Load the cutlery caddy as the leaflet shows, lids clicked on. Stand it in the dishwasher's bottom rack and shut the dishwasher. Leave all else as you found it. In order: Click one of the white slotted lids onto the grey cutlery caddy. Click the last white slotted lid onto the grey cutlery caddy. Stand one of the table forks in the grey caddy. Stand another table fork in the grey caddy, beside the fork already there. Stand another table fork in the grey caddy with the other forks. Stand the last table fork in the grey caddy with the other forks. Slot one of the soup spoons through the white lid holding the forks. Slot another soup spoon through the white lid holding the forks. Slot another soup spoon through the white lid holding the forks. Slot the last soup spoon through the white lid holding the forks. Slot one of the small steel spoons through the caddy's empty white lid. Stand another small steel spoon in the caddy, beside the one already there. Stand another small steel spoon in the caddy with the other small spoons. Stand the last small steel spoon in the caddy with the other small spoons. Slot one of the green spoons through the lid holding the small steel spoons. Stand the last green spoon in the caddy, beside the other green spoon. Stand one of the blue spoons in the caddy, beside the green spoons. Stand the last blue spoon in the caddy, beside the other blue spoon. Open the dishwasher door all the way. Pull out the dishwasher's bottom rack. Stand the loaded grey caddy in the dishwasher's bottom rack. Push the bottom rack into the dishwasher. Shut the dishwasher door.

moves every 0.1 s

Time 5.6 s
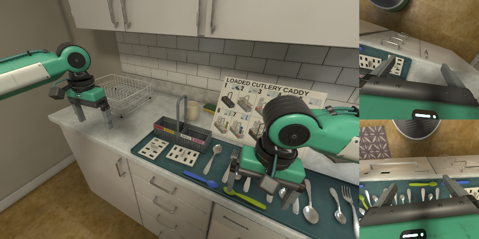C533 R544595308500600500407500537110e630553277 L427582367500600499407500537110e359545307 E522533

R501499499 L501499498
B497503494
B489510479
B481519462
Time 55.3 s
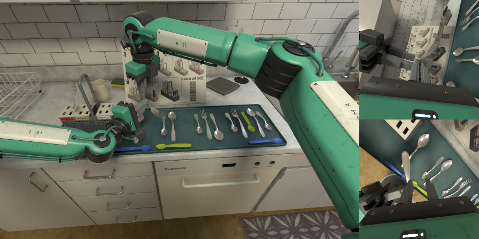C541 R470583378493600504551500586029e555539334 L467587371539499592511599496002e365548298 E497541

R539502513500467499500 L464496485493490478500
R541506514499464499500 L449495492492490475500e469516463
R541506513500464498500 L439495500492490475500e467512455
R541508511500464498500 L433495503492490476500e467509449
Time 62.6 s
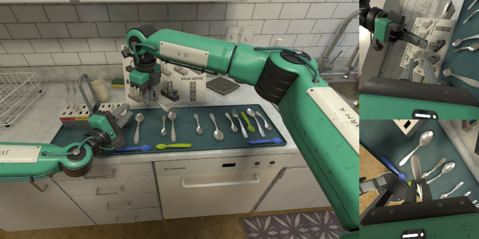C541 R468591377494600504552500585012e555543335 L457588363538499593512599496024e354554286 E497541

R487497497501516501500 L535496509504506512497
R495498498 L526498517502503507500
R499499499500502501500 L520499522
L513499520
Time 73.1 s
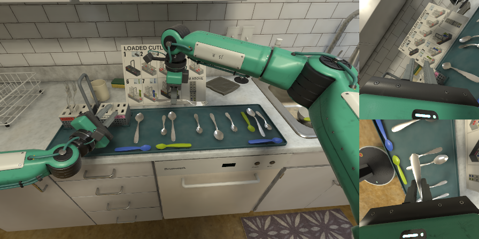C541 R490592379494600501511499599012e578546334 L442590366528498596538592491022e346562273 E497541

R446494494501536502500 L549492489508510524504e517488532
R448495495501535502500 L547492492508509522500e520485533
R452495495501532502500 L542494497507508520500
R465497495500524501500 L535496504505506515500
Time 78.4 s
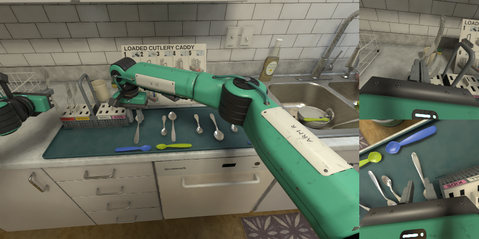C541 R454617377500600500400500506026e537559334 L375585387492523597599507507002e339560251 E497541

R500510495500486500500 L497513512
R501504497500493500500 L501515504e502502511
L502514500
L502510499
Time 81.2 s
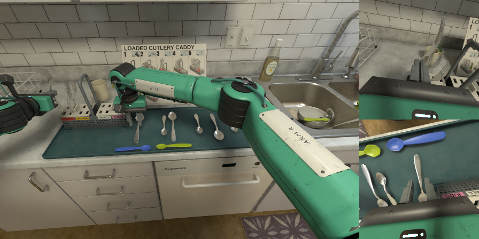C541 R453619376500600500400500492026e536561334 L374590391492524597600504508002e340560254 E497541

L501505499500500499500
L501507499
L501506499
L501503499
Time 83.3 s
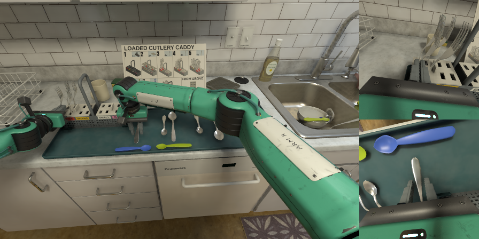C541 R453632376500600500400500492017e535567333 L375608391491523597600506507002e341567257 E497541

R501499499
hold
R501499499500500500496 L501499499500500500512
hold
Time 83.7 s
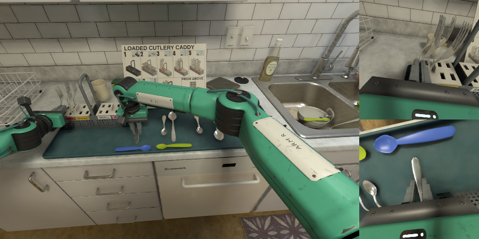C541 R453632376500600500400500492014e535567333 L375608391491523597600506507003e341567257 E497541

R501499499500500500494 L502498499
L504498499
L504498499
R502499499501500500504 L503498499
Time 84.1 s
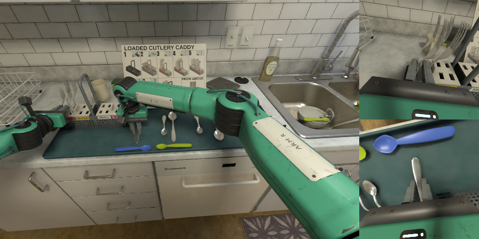C541 R453632376500600500400500492013e535567333 L375608391491523597600506507014e341567258 E497541

hold
R501499499500500500490
hold
hold
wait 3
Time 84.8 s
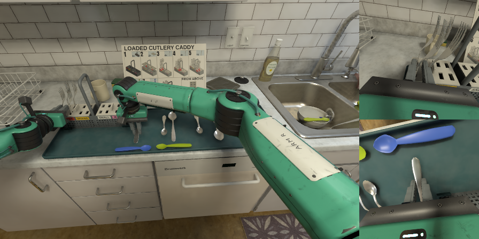C541 R453632377500600500400500493013e535567333 L376608391491523597600506507014e341567258 E497541

hold
hold
R502498498
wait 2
R501499498
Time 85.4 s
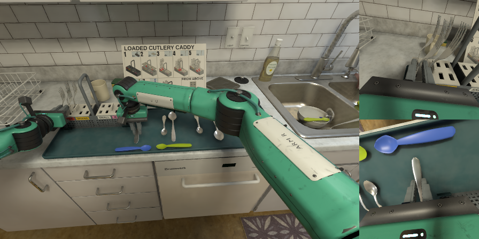C541 R453632376500600500400500493013e535567333 L376608391491523597600506507014e341567258 E497541

hold
R501498499 L501498498
R501492499 L502497494
R501484499 L502495488
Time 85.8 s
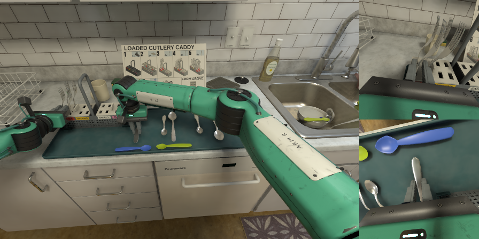C541 R453630376500600500400500493013e535567333 L376607389491523597600506507014e341567257 E497541

R502474499500505501500 L503490475
R504468498500512501500 L507486465501500502500
R506464498499522501500 L518485465503502507500
R506466499499531501500 L531486473505506514503
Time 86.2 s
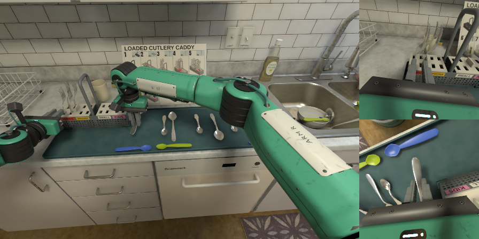C541 R454617376499600499401499516013e538560334 L381602377492520598599513505014e338565248 E497541

R507467500499535500500 L543487483506509520500e501500505
R507468500498537501500 L550488489508510524500e503499516
R507468500498537501500 L553488491509510525500e505502522
R507470500499537501500 L554488490509510525503
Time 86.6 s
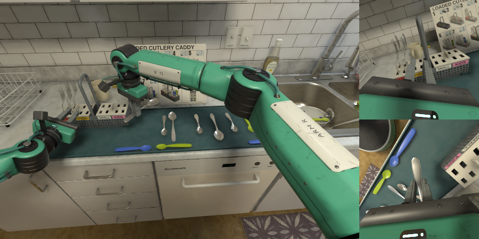C541 R456604377498600498424500565013e540553334 L402598372501508600588547495020e339565252 E497541

R506474499499536501500 L553489490508510525500
R506477499499537501500 L553489490508511525500
R507481499500537501500 L553489490508511525500
R507484500500537502500 L553489490508510525503
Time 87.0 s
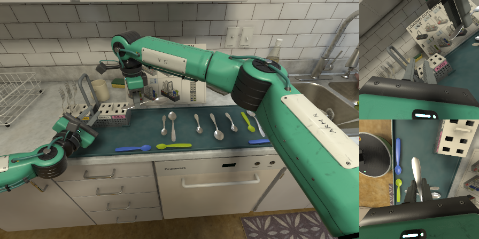C541 R458596377495600499463500593013e544548335 L421594369514501599567573490020e342567261 E497541

R507487500500536502500 L553490490508510525500e512498530
R507490500500536502500 L553490490508511525500e513495530
R507493500500537502500 L553490489509511525500e514493531
R507494500500537502500 L552491490508510525503e516490533
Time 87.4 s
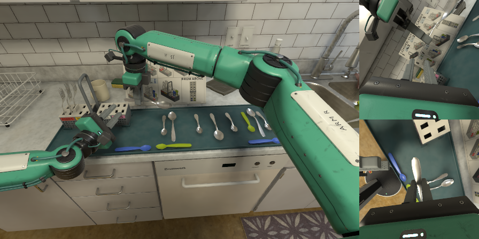C541 R461591377492600502524500597013e548545335 L446590364531497595530595493026e347565274 E497541

R507495500500535501500 L550492492507510523500e519489533
R507495501501532501500 L545493497506509520500e520487532
R505496500501524501500 L537494504505506515500e519488530
R503497499500516501500 L530496511503504510495e519489527
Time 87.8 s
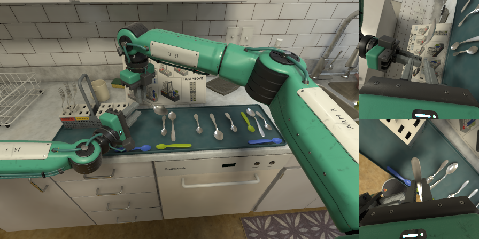C541 R463590378492600506561500579013e551544335 L463588365542499591503600499026e355560288 E497541

R502498499 L523497518502503505500
R502499498500502500500 L517499522
L511499519
L508499512
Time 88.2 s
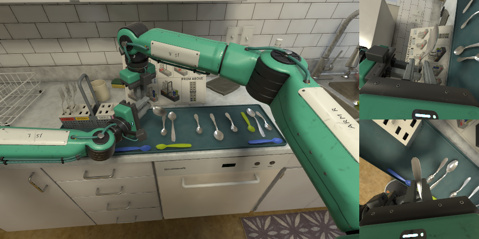C541 R463590378492600506564500577013e551543335 L469587373544500590500600500021e362558296 E497541

L504499505
hold
R501499499
hold
L502499499500500501479
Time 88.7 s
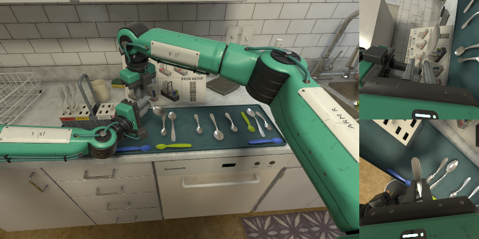C541 R463590378493600506564500577013e551543335 L470587375544500590500600500021e363558297 E497541

hold
L501499499500500500500
hold
R501499499500500500519
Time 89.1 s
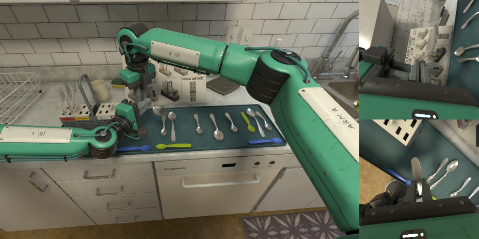C541 R463590378492600506564500577013e552543335 L470587375544500590500600500003e363558297 E497541

hold
hold
hold
R502498498
R501491498
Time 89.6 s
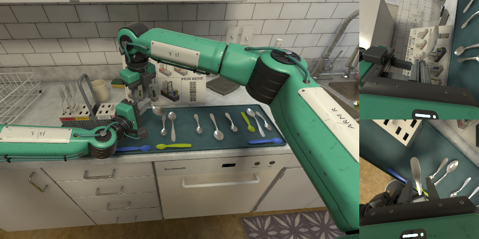C541 R463590378492600506564500577032e552543335 L470587375544500590500600500002e363558297 E497541

R502484499500499500500 L501498498500500499500
R504483501500491499500 L498498492498498495500
R508488503500482499497 L493499486496496490500
R512497505500474499500 L484498483494494483500
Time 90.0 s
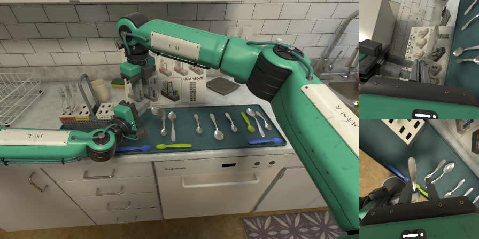C541 R464584379493600505553500585029e551541334 L469587372541500591508600497002e361560296 E497541

R515506506500468499500 L474496484492492476500
R516511506500465498500 L463496492491491474500
R515512506500464498500 L455495500491491474500
R515513506500464498500 L451494504491491474500e477503466
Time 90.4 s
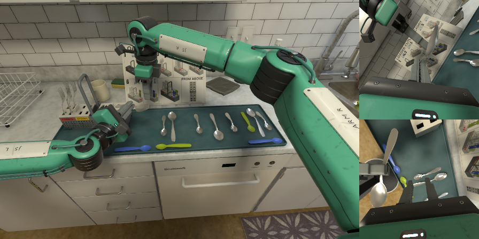C541 R470588382493600501506499600029e555544335 L453586369529499596544589488002e353566284 E497541

R516514505500464499497 L450494505491491474500e481501467
R517515503500464499500 L451495505491491474500e482499467
R517518501500464499500 L452496505491491474500
R517520499501464498500 L451495505491491475500
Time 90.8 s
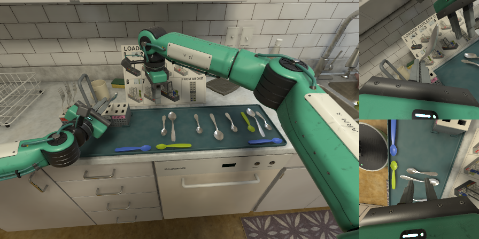C541 R476594384495600498460499592026e559549336 L434585371517502598573567485002e345565269 E497541

R517521498501464499500 L452495506491491475500
R516523496501464499500 L455496510491492475500
R517524494501464499500 L458497516491492476500
R517526493501465499500 L462498525492492479500
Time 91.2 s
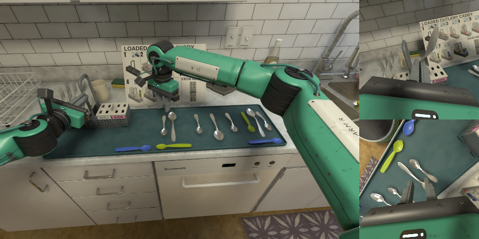C541 R483605382498600498415499553026e565554337 L412583376506512599595529490002e341564258 E497541

R517527493501465499500 L466499532492493480500
R516526493501466499500 L470499539493494481500
R514523493501469499500 L474500542494494483500
R511516495501477500500 L481502539496495489500e509498525
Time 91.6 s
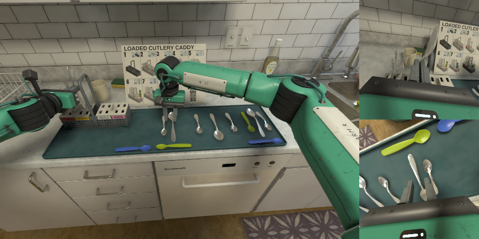C541 R489615380500600499401500511026e572560336 L399583390502521598600503497002e342563263 E497541

R507510496501486500500 L490504533498497494500e509497524
R505504498501493500500 L496509522e508502519
L499514511
L501515503
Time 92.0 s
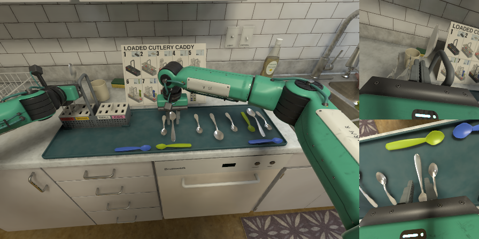C541 R492619379500600501400500492026e574561336 L394588402500523597600494501002e345564270 E497541

L502513500
L502510499
R501499499 L502506499
hold
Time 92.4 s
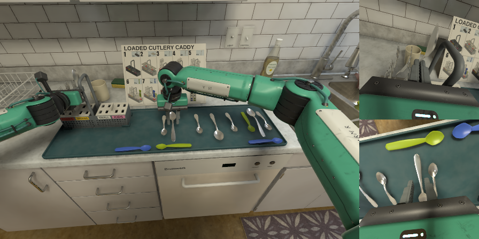C541 R492619379500600501400500492026e575561336 L394592403500523597600495501002e346566271 E497541

hold
hold
hold
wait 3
R501503499500500500496 L501502499
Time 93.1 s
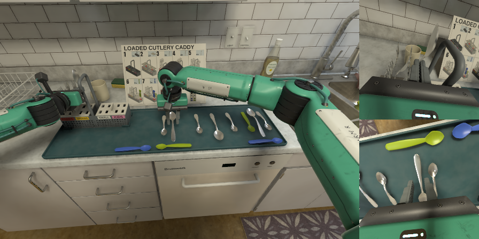C541 R491619379500600501400500492024e574561336 L394593403500523597600495501002e346566271 E497541

R500508499 L502508499499501501500
R500515499 L504515499499501502500
R500520499 L505520499499500503500
R501521499 L505522499499500505500
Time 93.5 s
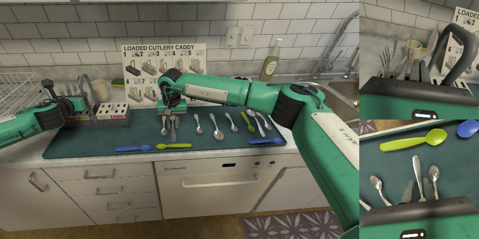C541 R491627379500600500400500492022e574564336 L396600403500525597600498501002e346568272 E497541

R501517499 L505521499498500506500
R501512498 L505516499498500505500
R501507498 L504510499498500504500
R501503499
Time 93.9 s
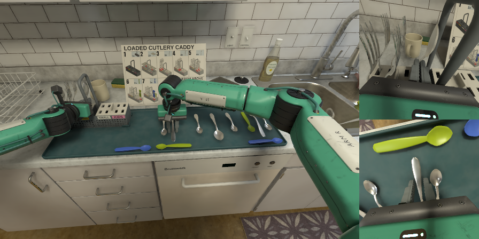C541 R491632379500600500400500492022e573567336 L397607403498528596600505500002e348570274 E497541

L501500499
hold
R501499499500500500495
hold
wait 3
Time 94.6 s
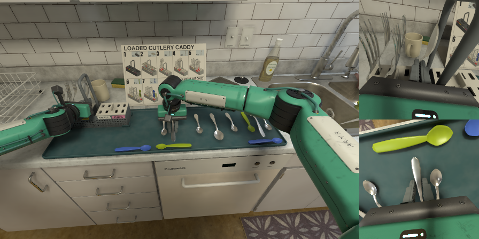C541 R491632379500600500400500492017e573568336 L397607403498528596600505500002e348570274 E497541

hold
R501499499500500500496 L501498499501500500510
L501498499500500500509
L501499499
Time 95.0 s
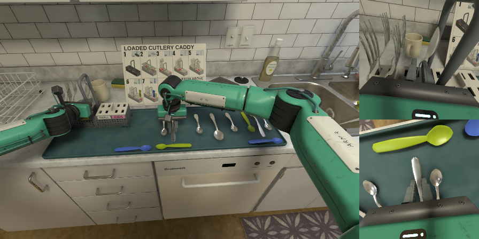C541 R491632379500600500400500492014e573568336 L397607403498527596600505500011e348570274 E497541

hold
hold
R501499499500500501494
L502499499
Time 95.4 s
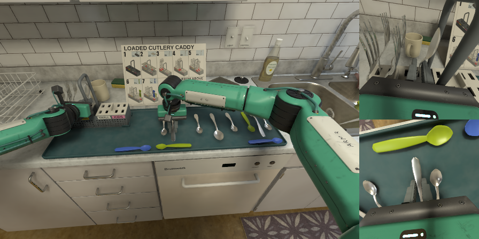C541 R491632379500600500400500492013e573568336 L397607403498528596600505500011e348570274 E497541

R501499499500500500493
hold
hold
hold
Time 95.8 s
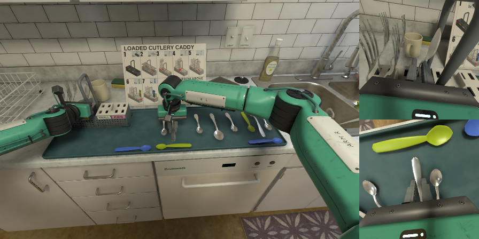C541 R491632379500600500400500492013e573568336 L397607403498528596600505500011e348570274 E497541

R501492499 L502496493
R501484499500501500500 L502493486
R499474498500506500500 L501488471
R497468497500512500500 L502484458501500501500
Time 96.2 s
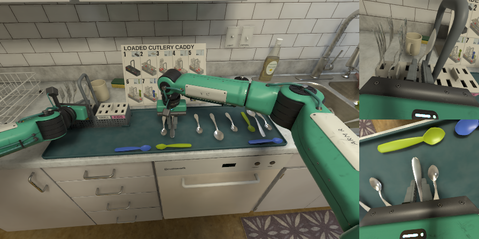C541 R490624379500600500400500499013e573565335 L397604394498528596600506501011e345569269 E497541

R492465497499521501500 L505482451502501503500
R488465498499530501500 L510482451502502505500
R486467498499535501500 L520484461504504511500
R485467498499537501500 L530486474507507518504
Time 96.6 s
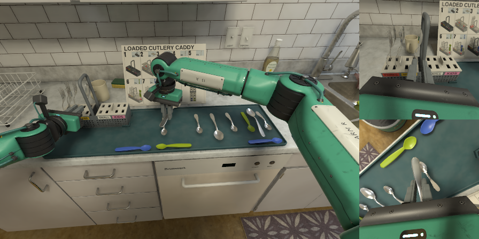C541 R485610379499600499409499542013e570558337 L403598377499523597598518496011e341567258 E497541

R486469499499537501500 L538489484509510523500
R486472499499536501500 L541490488510511526503e505500516
R486474498499536502500 L543491489511511527500
R485476497500537502500 L544490489511510526500
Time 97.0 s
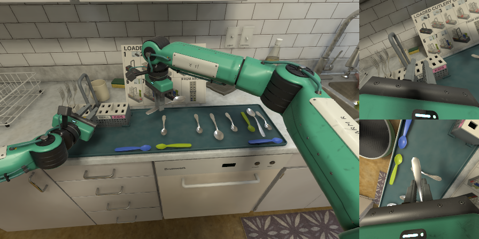C541 R478598378496600498445499583013e564552336 L420594372509510599583555487017e342567262 E497541

R486481497500537502500 L544492488510510526500
R486484498500537502500 L543491488510511526504
R486487499500537502500 L543491488511511527500
R486490498500536502500 L543492489511511526500
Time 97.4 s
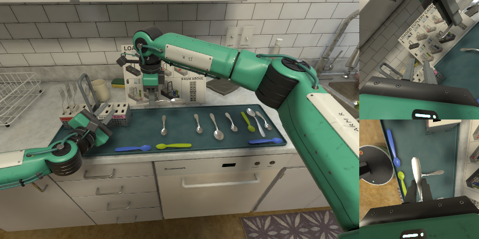C541 R472592378493600501496499600013e559548336 L438590367522501598553584487021e346568271 E497541

R485492498500537502500 L544493488510511526500e512494524
R486494499500537502500e486493498 L544493488510511526504e514490524
R487495499501535501500e485492498 L542492490510510525500
R489496498501532501500 L539494493509509523500
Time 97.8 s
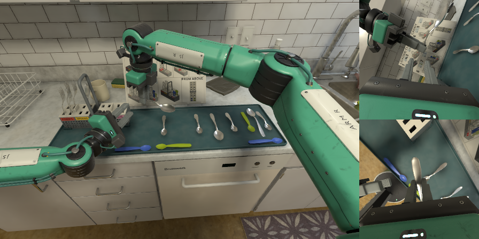C541 R465590378493600505547499588013e554545335 L456588364537498593517598495025e351565281 E497541

R492496498500524501500 L534495501507507518500
R495497499500515501500 L529496509504505513496
R498498499500507501500 L523498517502503507500
L518499522
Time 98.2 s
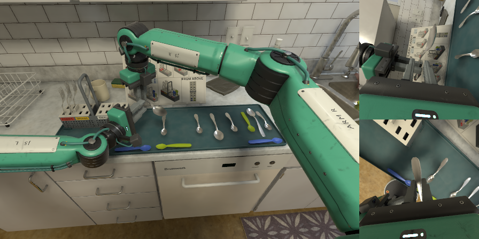C541 R463590378493600506564500577013e551544335 L467587368543500590500600500021e358561291 E497541

R501499499 L513499520
R501499499500500500500 L509499514
L504498507
hold
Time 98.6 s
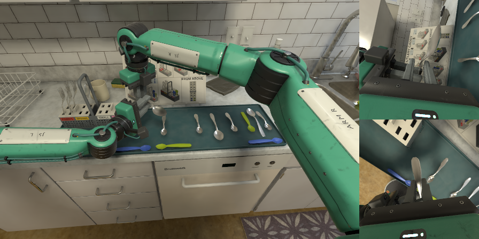C541 R463590378492600506564500577013e551544335 L470587375543500590500600500021e362561296 E497541

hold
hold
R502499499
hold
L502500499
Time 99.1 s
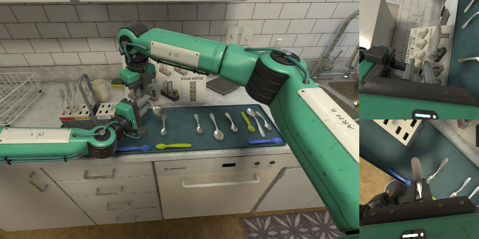C541 R463590378492600506564500577013e551544335 L470587375543500590500600500021e362561296 E497541

R502499499
hold
hold
hold
L501499499500500501479
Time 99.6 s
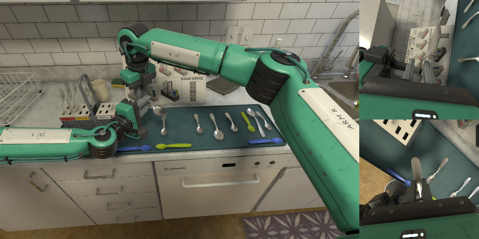C541 R463590378492600506564500577013e552544335 L470587375543500590500600500021e362561296 E497541

hold
hold
hold
R502501499500500499519
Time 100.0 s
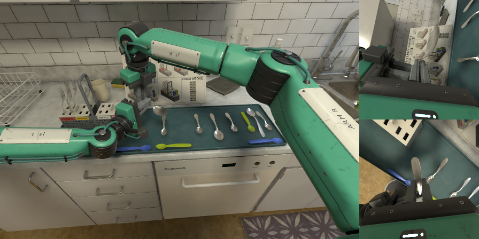C541 R463589378492599506564500577015e552544335 L470587375543500590500600500002e362561296 E497541

hold
hold
hold
R501493498
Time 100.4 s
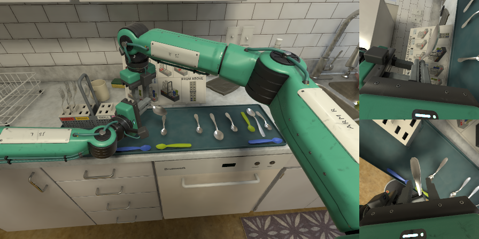C541 R463590378493600506564500577032e551544335 L470587375543500590500600500002e362561296 E497541

R501485498
R510483503500503500500 L499499494500499497500
R527489510500508500500 L495498487498497491500
R545499517499513499497 L486498483495493485500
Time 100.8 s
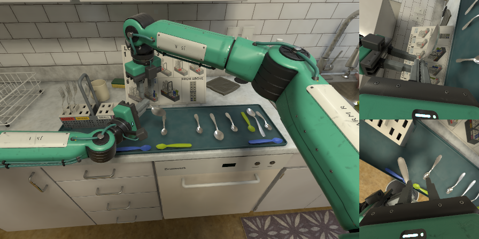C541 R470585381494600506570500572030e555541335 L468587372540499592509600498002e362562295 E497541

R557510522498517499500 L473496485493490479500
R561517523498519499500 L460495491493488475500e481513475
R561521521498519499500 L449494499492488473500e479508469
R560525517498519499500 L444494504492488473500e478504466
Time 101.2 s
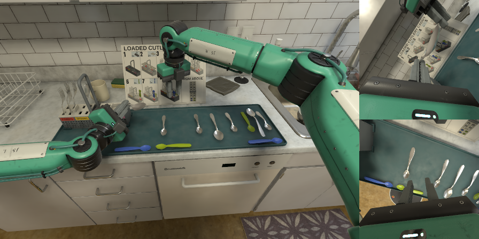C541 R496593391497600504587501550029e572545335 L449585369523498597545589491002e353567284 E497541

R560528512498518499500 L444494505492488474500e480500467
R560531508498517499497 L445495505492487474500
R560536505498518499500 L445494505492487473500
R557536502498517499500 L445495507492488474500
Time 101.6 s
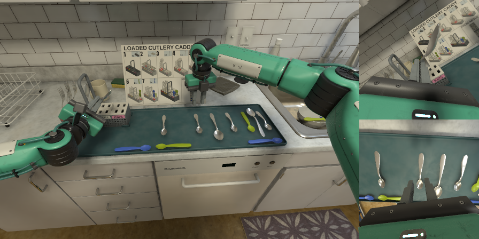C541 R521607394499600502597501525026e590552332 L425583372505504600578563493002e345567270 E497541

R554535500498516499500 L447496510492488475500
R545530500499514499500 L451497517492488476500
R532521500499510499500 L457498526493490478500
R518511499499505500500 L462499535494491480500
